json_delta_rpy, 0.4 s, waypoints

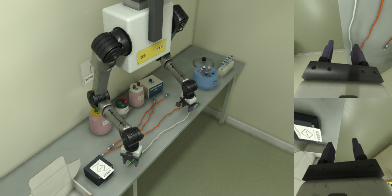R 230 -294 998, 1 -7 -100, 88 46 -3, 50. L 159 274 963, -2 8 -100, -98 21 3, 50. Base. Camera 862 -844 2086, -54 56 -63, 72 69 1

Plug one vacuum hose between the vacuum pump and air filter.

{"right": {"position": {"x": -120.6, "y": 5.7, "z": -51.8}, "rotation": {"roll": -1.0, "pitch": -0.9, "yaw": -20.1}}, "left": {"position": {"x": -137.1, "y": 12.2, "z": -42.0}, "rotation": {"roll": 1.3, "pitch": -0.6, "yaw": 25.1}}, "base": {"forward": 0.1, "left": 0.1, "turn_left": 0.0}}
